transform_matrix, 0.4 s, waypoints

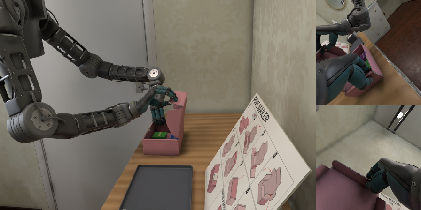R 550 -152 1019, 93 -28 -26, 25 -8 97, 0, tips 16 43 122, 22 55 125, 4 56 124, -13 55 123. L 525 18 873, 18 -8 -98, 39 92 0, 4, tips 16 -40 122, 22 -58 124, 4 -59 124, -12 -59 121. Base. Camera 305 -1058 1283, 19 94 -28, 97 -22 -7
right matrix: 0.288 0.246 0.926 0.550 0.958 -0.081 -0.277 -0.152 0.007 0.966 -0.259 1.019; gripper: 0.000; thumb: 0.016 0.043 0.122; index: 0.022 0.055 0.125; middle: 0.004 0.056 0.124; ring: -0.013 0.055 0.123
left matrix: -0.902 0.392 0.180 0.525 0.384 0.920 -0.080 0.018 -0.197 -0.003 -0.980 0.873; gripper: 0.004; thumb: 0.016 -0.040 0.122; index: 0.022 -0.058 0.124; middle: 0.004 -0.059 0.124; ring: -0.012 -0.059 0.121
base: 0.000 0.000 0.000

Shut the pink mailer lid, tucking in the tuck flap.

right matrix: 0.287 0.241 0.927 0.551 0.958 -0.084 -0.275 -0.151 0.012 0.967 -0.255 1.012; thumb: 0.018 0.070 0.108; index: 0.019 0.034 0.114; middle: 0.005 0.045 0.119; ring: -0.012 0.048 0.119
left matrix: -0.903 0.390 0.181 0.524 0.381 0.921 -0.080 0.018 -0.198 -0.003 -0.980 0.873; gripper: 0.000; thumb: 0.019 -0.068 0.107; index: 0.020 -0.039 0.115; middle: 0.004 -0.051 0.120; ring: -0.012 -0.055 0.120
